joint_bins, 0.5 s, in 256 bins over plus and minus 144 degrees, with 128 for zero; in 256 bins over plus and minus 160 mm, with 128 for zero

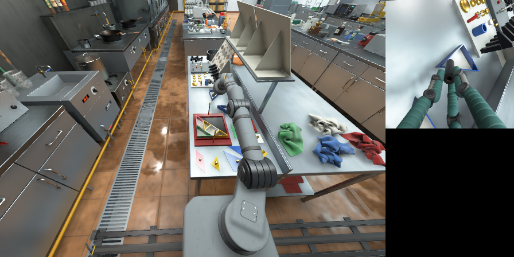R joints 26 -28 70 24 -12 49 63, 919 -45 921, 68 3 -73, 70 25 67, 22. Torso joints 679. Base. Camera 18 166 1511, 66 -2 -75, -3 -100 0

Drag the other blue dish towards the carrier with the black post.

126 130 120 134 125 144 122 24 128 128 128 128
